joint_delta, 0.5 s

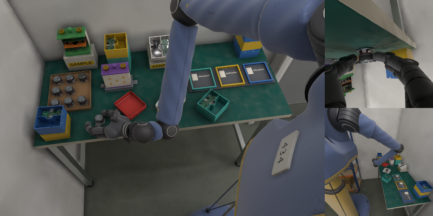R joints 54 43 -126 106 78 -62 -25, 705 -285 36, 88 -17 -44, 27 94 19, 52, tips 0 -64 177, 15 -4 167, -15 26 178. Torso joints 896. Base. Camera 287 126 980, 15 -50 -85, -96 -27 -1

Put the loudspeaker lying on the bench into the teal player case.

R497502503499492504505489t500512500i500500500m500500500 B500500500
